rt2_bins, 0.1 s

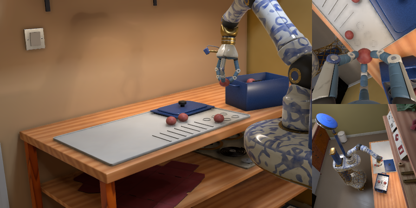R 534 -198 166, -5 20 -98, 33 -92 -20, 31, tips 0 -23 146, 21 13 145, -19 11 145. Base. Camera -550 1172 505, 72 -65 -25, -67 -74 -4

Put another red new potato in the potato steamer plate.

0 129 111 130 129 129 128 226 128 128 128 128 128 128 128 128 128 128 128 128
